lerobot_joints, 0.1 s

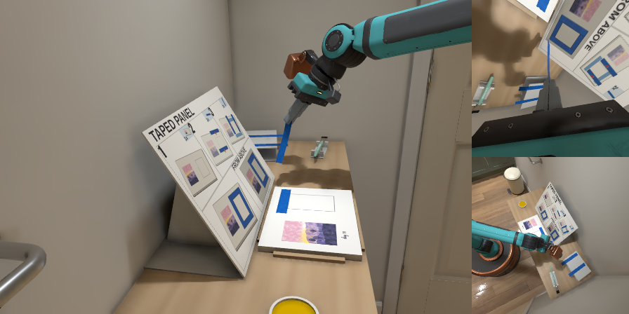R joints -1 -6 107 20 47 2, 707 72 174, 53 27 -80, 7 93 36, 0. Camera 94 714 409, 75 -56 -36, -61 -79 -6
{"j1.pos": -1.3, "j2.pos": -6.4, "j3.pos": 107.4, "j4.pos": 20.4, "j5.pos": 47.0, "j6.pos": 1.6, "grip.pos": 0}

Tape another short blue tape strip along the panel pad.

{"j1.pos": -2.0, "j2.pos": -12.2, "j3.pos": 113.4, "j4.pos": 29.3, "j5.pos": 51.5, "j6.pos": -12.5, "grip.pos": 0}
